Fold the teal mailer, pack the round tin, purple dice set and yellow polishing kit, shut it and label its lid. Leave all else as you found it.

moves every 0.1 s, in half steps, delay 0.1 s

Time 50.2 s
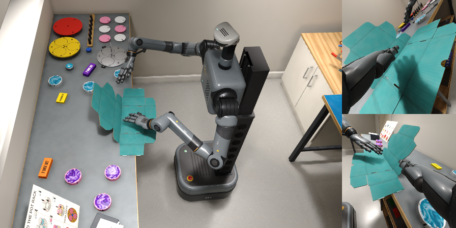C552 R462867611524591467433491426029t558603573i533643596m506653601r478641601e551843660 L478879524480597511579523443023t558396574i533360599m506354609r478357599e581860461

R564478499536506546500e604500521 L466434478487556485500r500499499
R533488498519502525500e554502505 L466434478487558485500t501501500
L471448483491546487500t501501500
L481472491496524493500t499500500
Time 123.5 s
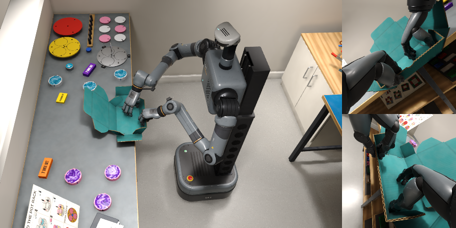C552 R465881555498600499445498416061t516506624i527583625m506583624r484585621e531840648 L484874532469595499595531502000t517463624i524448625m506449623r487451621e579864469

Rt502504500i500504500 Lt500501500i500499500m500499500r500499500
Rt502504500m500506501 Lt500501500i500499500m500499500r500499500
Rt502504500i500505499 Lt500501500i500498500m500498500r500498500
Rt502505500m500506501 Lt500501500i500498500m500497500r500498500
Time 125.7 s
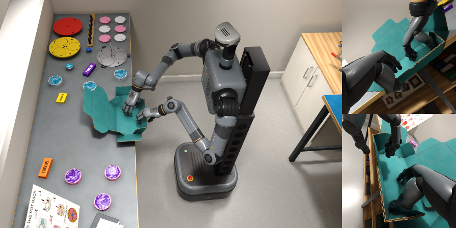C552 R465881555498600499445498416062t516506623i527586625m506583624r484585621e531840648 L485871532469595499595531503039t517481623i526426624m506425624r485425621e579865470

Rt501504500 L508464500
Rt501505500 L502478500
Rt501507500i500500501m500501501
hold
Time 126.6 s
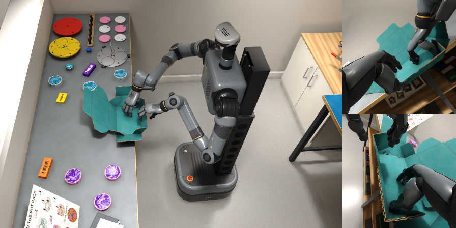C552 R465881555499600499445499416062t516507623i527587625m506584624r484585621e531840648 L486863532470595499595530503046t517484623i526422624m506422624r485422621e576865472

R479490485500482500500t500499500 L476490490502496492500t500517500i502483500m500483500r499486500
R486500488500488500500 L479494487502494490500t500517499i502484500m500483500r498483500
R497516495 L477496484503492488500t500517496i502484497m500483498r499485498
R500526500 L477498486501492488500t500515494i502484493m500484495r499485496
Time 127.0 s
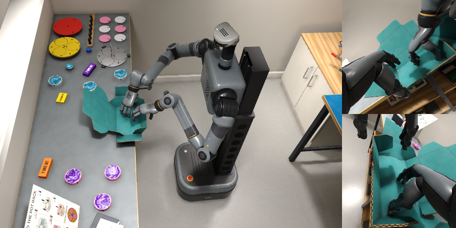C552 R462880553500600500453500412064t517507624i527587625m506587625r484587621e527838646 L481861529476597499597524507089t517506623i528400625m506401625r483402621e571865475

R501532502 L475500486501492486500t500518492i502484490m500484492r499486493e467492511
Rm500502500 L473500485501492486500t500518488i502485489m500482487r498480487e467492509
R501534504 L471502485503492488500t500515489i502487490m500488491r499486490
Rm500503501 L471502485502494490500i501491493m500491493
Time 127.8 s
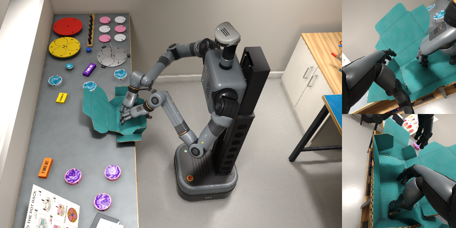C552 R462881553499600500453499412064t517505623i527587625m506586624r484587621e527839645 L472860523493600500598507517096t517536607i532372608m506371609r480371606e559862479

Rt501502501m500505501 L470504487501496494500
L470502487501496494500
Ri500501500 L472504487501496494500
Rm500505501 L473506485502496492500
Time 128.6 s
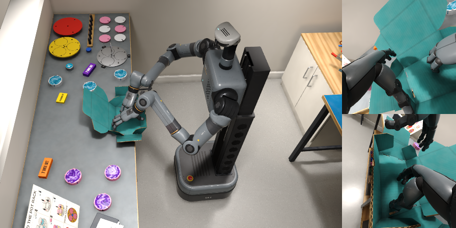C552 R462881553499600500453500411064t517506624i527587625m506586624r484587621e526839645 L462862517504600502597495524096t517536607i532371608m506370609r480370605e550858482

L489524493499496494500
Rm500507501 L495524497
L498522500
L498516500
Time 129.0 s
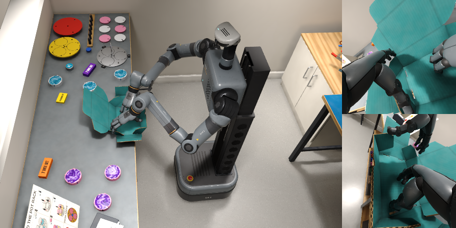C552 R462881553499600500453500411064t517506624i527587625m506586624r484587621e527839645 L460866516509600503596491527096t517536607i532371608m506370609r480370605e549858483

hold
hold
hold
L494510499m500502501
Rm500507501 L494514499
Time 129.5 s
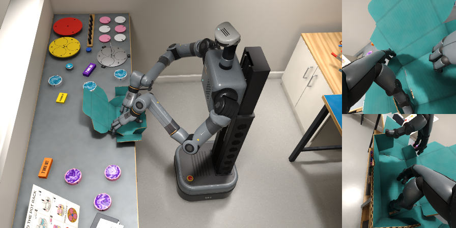C552 R462881553499600500453500411065t517506624i527587625m506587624r484587621e527839645 L461867516508600502596491527096t517536607i532371608m506369608r480370605e550858483

L500514500
L506512501m500503503
L511510505501504496500m500504503
Rm500506502 L515508508501506494500m500506504
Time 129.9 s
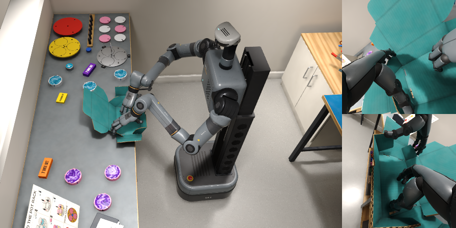C552 R462881553499600500453500411065t517506624i527588625m506588624r484587621e526839645 L462868516507600502596492527096t517536607i532371608m506367606r480370605e552859482

Ri500499500 L517508508501506494500m500507504
L518508510504506493500m500508505
L518512510504508493500m500509505
L516516510501508494500m500510506
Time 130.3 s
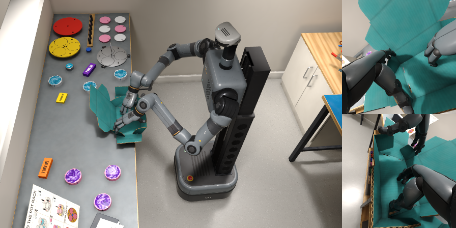C552 R462881553499600500453499411065t517506624i527587625m506588625r484587621e527839645 L466867517508600502597492523096t517536607i532371608m506366606r480370605e553860482

Rm500506501 L514518510501508494500m500510506
L512522509502508492500m500510506
L509526506502508490500m500510505
Rm500505501 L507530506503510488500m500509505
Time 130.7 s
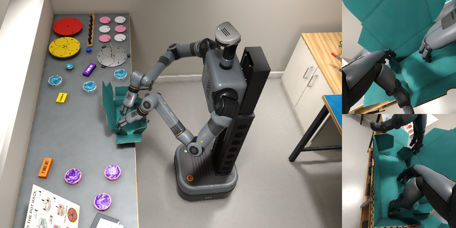C552 R462881553499600500453499412065t517506624i527587625m506588625r484587621e527839645 L470867519506600501598494518096t517536607i532371608m506369607r480370605e557862481

R500534502 L503534503502510490500
L502538500502508492500
L504542501501504494500m500503505
Rm500504501 L503544503501502494500m500503505
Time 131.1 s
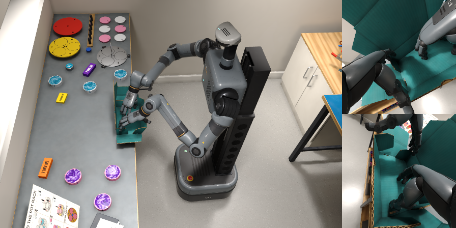C552 R462881553499600500453500412064t517507624i527587625m506588625r484587621e527839645 L472869520503600500599497513096t517536607i532371608m506373608r480370605e561863479

L500542502502502490500
Lm500506506
hold
Rt502500501m500503501
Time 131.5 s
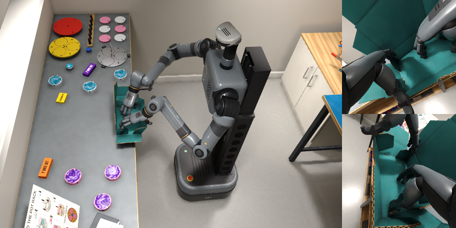C552 R462881553499600500453500412064t516507624i527587625m506588625r484587621e527839645 L473871520497600499599503513096t517536607i532371608m506369607r480370605e564864478

Lm500508507
hold
R500534502m500502501
Rt502499500 Lt500497504
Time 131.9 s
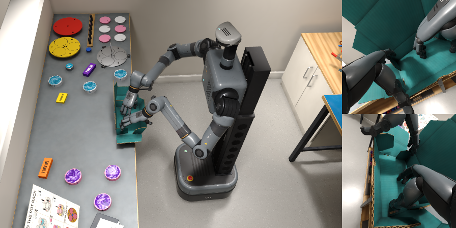C552 R462881553499600500453500412064t517507624i527587625m506589625r484587621e526839645 L473871521497600499599503512096t517536607i532371608m506368607r480370605e564864478

Lt501491508
Rt501501500i500498500m500499500 Lt502483511m500509507
Rt501505500i500496500m500497500 Lt502487508
Ri500497500 Lt502482508
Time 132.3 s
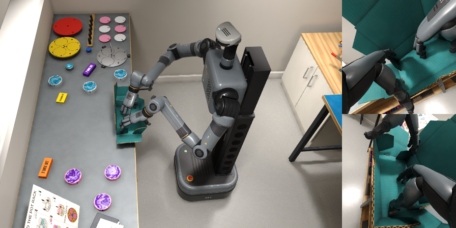C552 R462881553499600500453500412063t516507624i527585625m506588625r484587621e527839645 L473870521497600499599503512096t518524617i532371608m506368607r480370605e564864478

Rt501504500i500499500 Lt503472510
Rt501503500i500501500m500498500 Lt503470509
Rt501502500 Lt504470506
Rt501501500i500502500 Lt504471503
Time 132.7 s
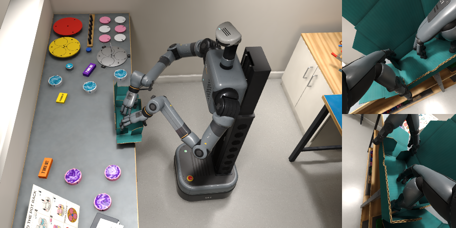C552 R462881553499600500453500412063t516507623i527584625m506588624r484587621e527839645 L473870521498600500599502512096t520502625i532371608m506368608r480370605e563864478

Lt504475500
Rm500499500 Lt502484499
Rt501500500
hold
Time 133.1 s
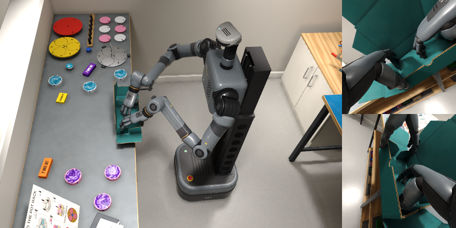C552 R463881553499600500453499412063t515507623i527585625m506588624r484587621e527839645 L473871521498600499599502512096t523484627i532371608m506367607r480370605e564864478

Ri500502500 Lt499503499
Lt499507498
Lt499507498
Lt499507498
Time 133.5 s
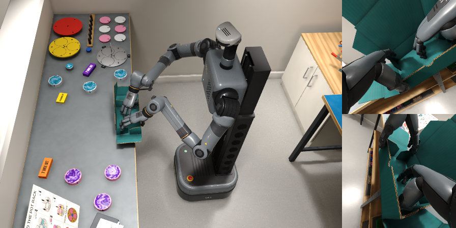C552 R463881553499600500453499412063t515507623i527585625m506588624r484587621e527839645 L473871521497600499599503512096t522489625i532371608m506368607r480370605e564864478

L493532496
Lt500504499
Lt500503499
hold
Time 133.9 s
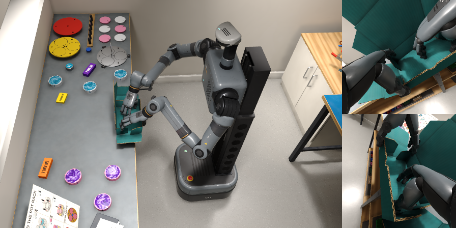C552 R463881553499600500453499412063t516507623i527585625m506588624r484587621e527839645 L473871521497600499599503512096t521496624i532371608m506368607r480370605e564864478

Rt501500501
hold
hold
Lt501490501
Lt502480501
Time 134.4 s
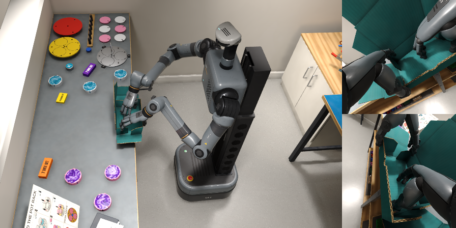C552 R463881553499600500453500412063t516507623i527585625m506588624r484587621e527839645 L473871521497600499599503512096t521498623i532371608m506368607r480370605e564864478

Lt503477501
Lt503477500
Lt503479498
Lt502484499
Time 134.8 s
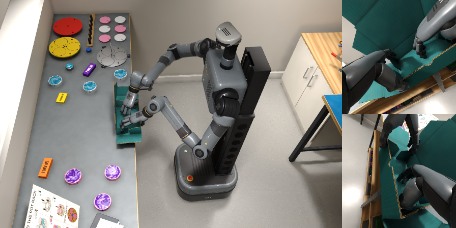C552 R463881553499600500453500412063t515507623i527585625m506588624r484587621e527839645 L473870521498600499599502512096t523483625i532371608m506366607r480370605e564864478

Lt502490499
Lt501492499
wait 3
Lt500501499
Lt500500499
hold
hold
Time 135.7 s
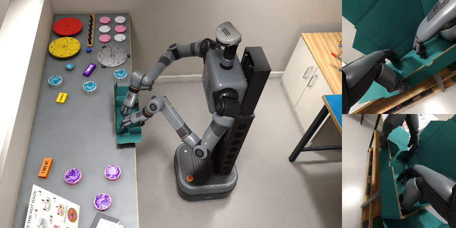C552 R463881553499600500453500412063t515507623i527585625m506588624r484587621e527839645 L473870521498600499599502512096t522486625i532371608m506368607r480370605e564864478

Lt500499499
hold
Lt500499499
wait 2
R497506503
R497484503
R494480501t501499500i500501500r500501500
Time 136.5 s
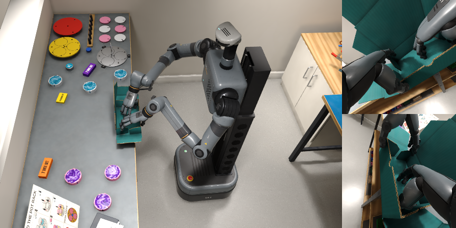C552 R463881553500600501453501411063t516507624i527586625m506588624r484587621e527839645 L473871521497600499599503512096t522487623i532371608m506368607r480370605e564864478

R494490499m500501500
Rt500499500i500501500
Rt500499500
hold
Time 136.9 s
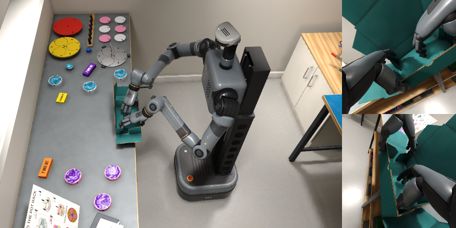C552 R463877553500600500453500412065t517506624i527587625m506588624r484588621e526838646 L472871521497600499599503512096t522487623i532371608m506368607r480370605e564864478

hold
R492506498
R488508497
R488510497
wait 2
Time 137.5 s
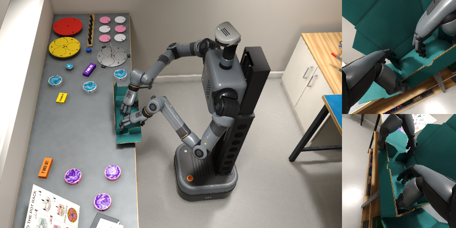C552 R462878553500600500453500412065t517506624i527587625m506588624r484588621e526838645 L472871521497600499599503512096t522487623i532371608m506368607r480370605e564864478

R494456492494506499500t500501500i500498500m500498500r500498500
R492408490486512499500t500507500i499492500m500493500r501493500
R493392494484514498500t500512500i499488500m500488500r501489500
R492396506482514498500t500507500i500497500m500498500r500495500
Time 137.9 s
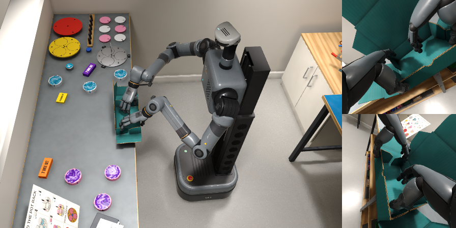C552 R462868552500600495450495414061t517508624i527585625m506586624r484585621e526836646 L472871521497600499599503512096t522487623i532371608m506368607r480370605e564864478

R490406533480516497500t500499500i500499500m500499500
R486416560480518497500t500502500i500497500m500496500r500497500
R484418574478518497500t501506500m500497500
R480424575478518497500t501518497i499490498m500495499
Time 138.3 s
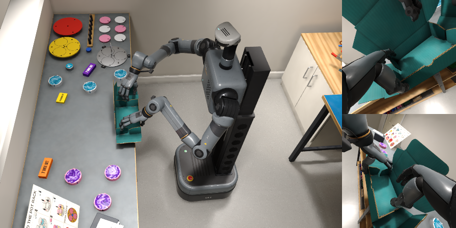C552 R462846558499598480439484422049t517514624i526579625m506580624r485579621e529832653 L472871521497600499599503512096t522487623i532371608m506368607r480370605e564864478

R460442564478520497500t500502500i500499500m500498500
R435462550476522496500
R405486535472524495500
R394504524474522496500
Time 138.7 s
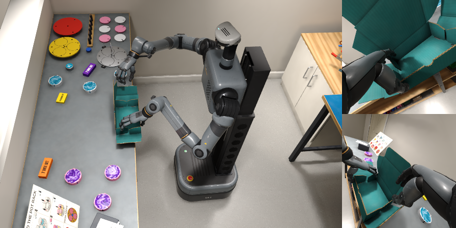C552 R455831572496593463428472436037t517521623i526574624m506576624r485576621e534829660 L473871521497600499599503512096t522487623i532371608m506368607r480370605e564864478

R427510511484514498500
R469508501
R490506498500502500500
hold
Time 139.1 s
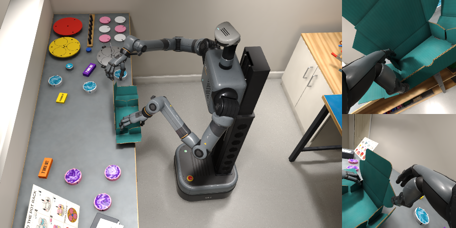C552 R441831576493588452422466448041t517519624i526575625m506576624r485576621e532832656 L472871521497600499599503512096t522487623i532371608m506368607r480370605e564864478

hold
hold
R493516486
R492526475
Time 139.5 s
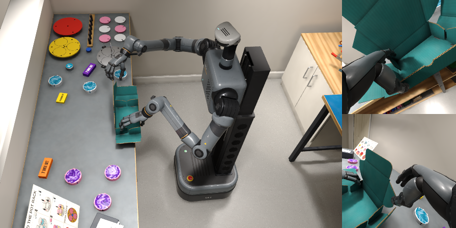C552 R441831575493588452421466449041t517518624i526575625m506576624r485576621e532832656 L472871521497600499599503512096t522487623i532371608m506367607r480370605e564864478

R491530471
R491530471
R492528471
R492530471
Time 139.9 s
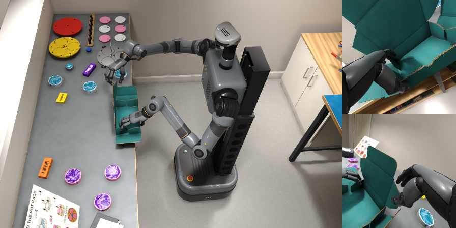C552 R440836570493588453421466449041t517518624i526575625m506576624r485576621e531834653 L472871521497600499599503512096t522487623i532371608m506367607r480370605e564864478

R490530473
R492528473500498500500
R491518486501486502500
R488510497505472505500
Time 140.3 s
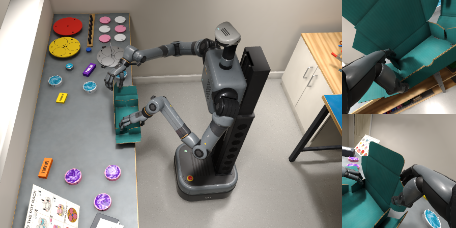C552 R440842564493588453423465447041t517518624i526575625m506576624r485576621e529837650 L472871521497600499599503512096t522487623i532371608m506367607r480370605e564864478

R487504503506468508500
R489504504506466510500
R489504504504466509500
R485502501504466509500
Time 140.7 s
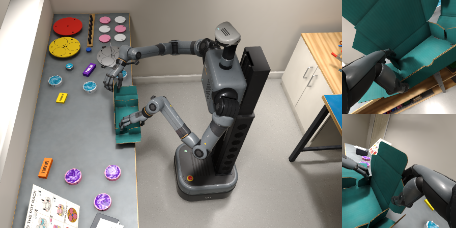C552 R439842565498589455438464431041t517518624i526576625m506576624r485576621e526833649 L472871521497600499599503512096t522487623i532371608m506367607r480370605e564864478

R484502500504466509500
R484504498504466509500
R484504500502466509500
R484504500502466509500
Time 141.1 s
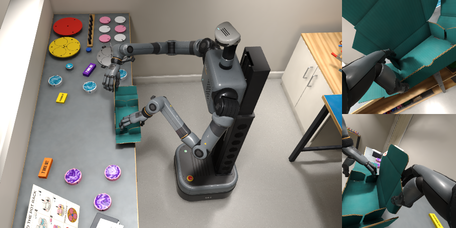C552 R438842565503590457460462417041t517518624i526576625m506576624r485576621e520830644 L472871521497600499599503512096t522487623i532371608m506367607r480370605e564864478

R484506498500468508500t499499500
R484506498500468510500
R482504498500466510500
R482504496500466510500i500498499
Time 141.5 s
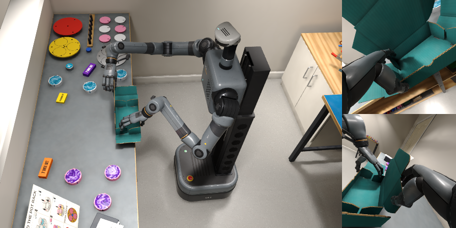C552 R436842565507591459488460409042t518518624i526577625m506576624r485576621e512825635 L472871521497600499599503512096t522487623i532371608m506367607r480370605e564864478

R482506496498466510500t498499499
R484506496498466510500t497499499i500497500
R482506496498466510500
R485506494498468508500t496500500
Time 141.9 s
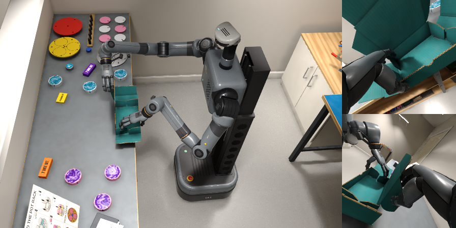C552 R434842565510591459511458410042t519518623i526576624m506576624r485576621e506820627 L472871521497600499599503512096t522487623i532371608m506366607r480370605e564864478

R489506495499478506500t498502500i500499500r500495500
R492506498500492502500t499506500i500498500m500498500
Rt499505500m500499500
Rt499502500i500499500
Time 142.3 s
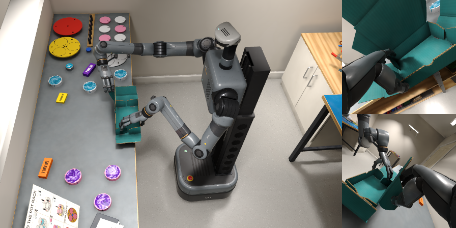C552 R433842564512591459527458413038t518520623i526575625m506575624r485572621e502813619 L472871521497600499599503512096t522487623i532371608m506367607r480370605e564864478

Rt499500500i500501500
R493504496t499499500m500501500
R493504496500502498500t499498500
R496504501501518494500i500501500
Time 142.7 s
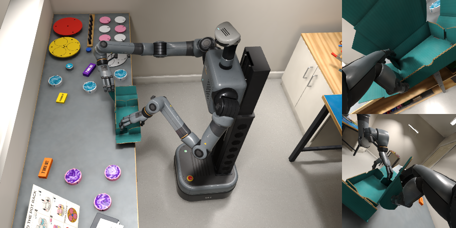C552 R433842564512591460526458413039t518519624i526575625m506575624r485571621e502813619 L472871521497600499599503512096t522487623i532371608m506367607r480370605e564864478

R501506504505538489500e540554575
R507506506506550485500i500502500
R507504504504552484500t499499500
R506504501502550484500t499501500i500499500m500499500r500499500
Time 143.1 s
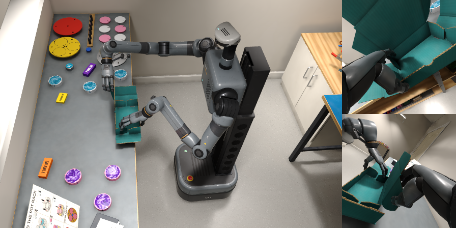C552 R434842566508591460496460408041t518518623i526576625m506575624r485571621e508822631 L472871521497600499599503512096t522487623i532371608m506366607r480370605e564864478

R506504499500550484500i500499500m500501500r500505500
R507506498498552483500t499500500
R507506498495552485500t500499500m500501500
R507506496495550485500
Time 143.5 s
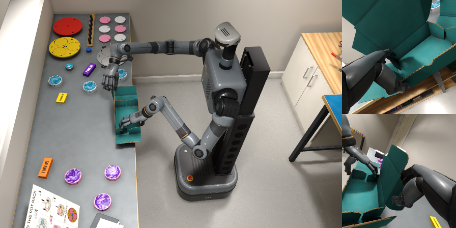C552 R437842566502590457457462418041t517518623i526575625m506576624r485575621e519829644 L472871521497600499599503512096t522487623i532371608m506366607r480370605e564864478

R506502493495548485500
R501480494496532489500e517492525
R497456497e497480512
R493442496e485474503
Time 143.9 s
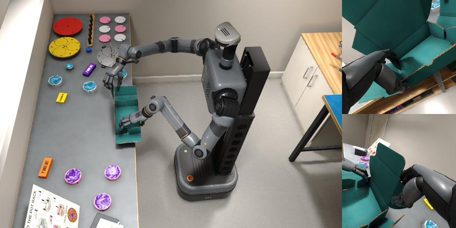C552 R439838565497589455433465434041t517518623i526575625m506576624r485576621e526830652 L472871521497600499599503512096t522487623i532371608m506366607r480370605e564864478

R491446502498498500500
R486472540496492507500
R480504582493486513500
R488536600492484515500
